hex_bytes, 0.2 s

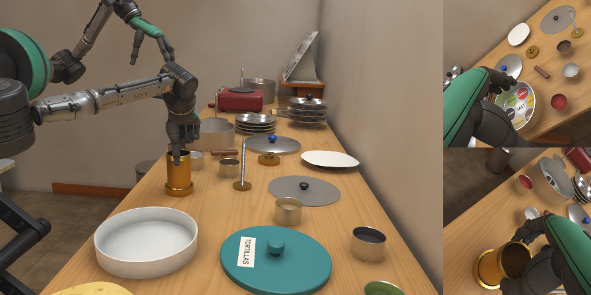R -102 286 805, 1 100 -1, -4 1 100, 53, tips 15 13 124, 24 80 125, 6 81 125, -10 40 64, -21 39 58. L -218 89 1109, 0 100 0, -99 0 12, 96, tips 15 12 123, 21 -106 124, 4 -106 125, -13 -107 122, -28 -104 102. Base. Camera 384, 1 31 95, 100 -2 0

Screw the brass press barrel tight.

80880881F805805CA19BA80D83F7E38007D47F08007E17ED8008007EA80180E7E9800800800800800800000800800800800800800800800800800800800800800800800800800
